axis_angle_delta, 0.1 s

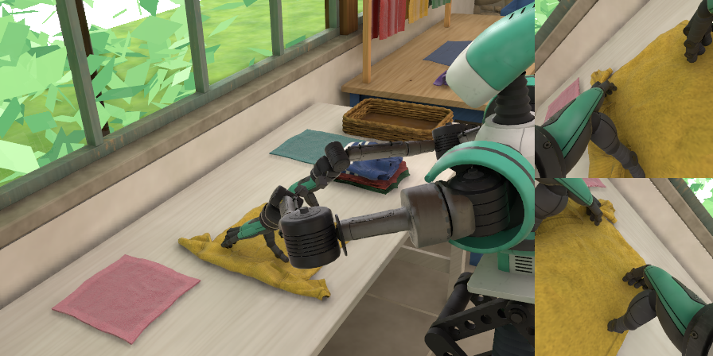R 583 -72 21, 0 -1 -100, 97 25 -1, 84, tips 15 -3 124, 21 96 126, 4 96 125, -13 97 122, -27 95 107. L 604 110 6, 1 -1 -100, -100 1 -1, 96, tips 15 36 106, 21 -130 107, 3 -130 108, -12 -131 104, -30 -124 85. Base. Camera -167 1159 880, 51 -73 -45, -84 -54 -7

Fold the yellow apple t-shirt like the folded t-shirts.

right position: 0.0 0.0 -0.2; thumb: 0.0 0.0 0.0; index: 0.0 -0.1 0.0; middle: 0.0 0.0 0.0; ring: 0.0 0.0 0.0; little: -0.1 0.2 0.0
left position: 0.0 0.0 0.0; rotation: -0.28 -0.95 -0.14 0.1; thumb: 0.0 0.0 0.0; index: 0.0 -0.1 0.0; middle: 0.0 0.0 0.0; ring: 0.0 0.0 0.0; little: 0.0 -0.1 -0.2
base: 0.0 0.0 0.0
